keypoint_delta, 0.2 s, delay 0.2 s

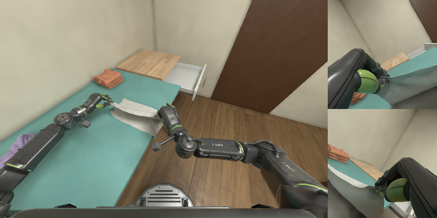R -18 428 354, -34 67 66, -16 -74 66, 0, tips 16 43 124, 23 52 126, 3 49 126, -12 47 122, -28 90 109. L -313 450 462, 42 67 62, -25 74 -63, 0, tips 14 -40 125, 22 -49 125, 4 -48 126, -12 -47 122, -28 -49 110. Base. Head 0 48. Camera 1361, 0 74 67, 100 0 0

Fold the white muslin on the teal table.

R516483524500504496499497502t501517493i498487495m502495497r500500500l500500500 L516468533495503500497496506t502480492i498512495m501506497r500500500l500499500 B500500500
